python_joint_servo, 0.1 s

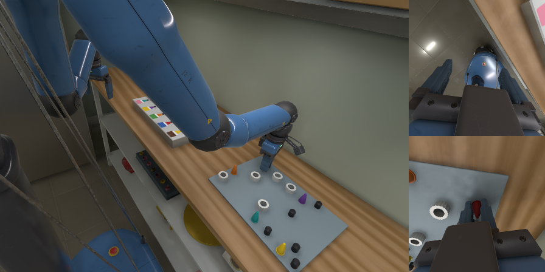R joints -1 28 60 0 -88 -104, 600 -206 24, 0 0 -100, 97 25 0, 18. L joints 58 -12 127 0 -113 -17, 227 449 116, 3 4 -100, 66 -75 -1, 94. Torso joints 784. Base. Camera 14 -504 555, 55 61 -57, 79 -61 10
right.servo_j([-0.018, 0.490, 1.045, 0.001, -1.533, -1.810])
right.gripper.move(0.018)
left.servo_j([1.013, -0.202, 2.219, 0.003, -1.974, -0.295])
left.gripper.move(0.094)
torso.move(0.784)
base.move(0.000, 0.000, 0.000)

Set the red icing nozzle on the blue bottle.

right.servo_j([-0.071, 0.462, 1.123, 0.001, -1.582, -1.775])
right.gripper.move(0.015)
left.servo_j([1.015, -0.201, 2.218, 0.004, -1.973, -0.298])
